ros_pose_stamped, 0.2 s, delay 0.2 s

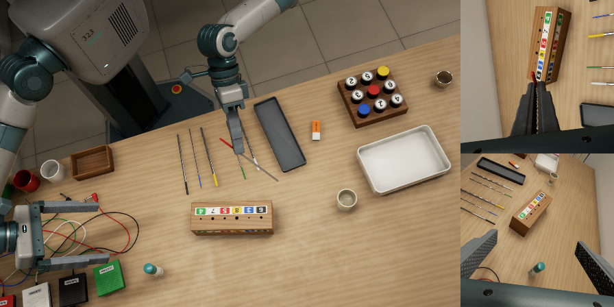R 490 -415 274, 51 60 -62, 85 -46 25, 128. L 610 -63 226, 45 -47 -76, -66 40 -64, 3. Camera 952 -306 1185, -33 21 -92, 78 61 -14
right_pose: {position: {x: 0.4900, y: -0.4148, z: 0.2736}, orientation: {x: -0.744, y: -0.507, z: -0.419, w: 0.116}}
right_gripper: {position: 0.1280}
left_pose: {position: {x: 0.6101, y: -0.0629, z: 0.2258}, orientation: {x: -0.438, y: 0.830, z: -0.333, w: 0.096}}
left_gripper: {position: 0.0034}

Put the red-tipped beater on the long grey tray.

right_pose: {position: {x: 0.4901, y: -0.4150, z: 0.2735}, orientation: {x: -0.744, y: -0.508, z: -0.419, w: 0.115}}
left_pose: {position: {x: 0.5978, y: -0.0160, z: 0.2088}, orientation: {x: -0.293, y: 0.888, z: -0.310, w: 0.171}}
left_gripper: {position: 0.0002}
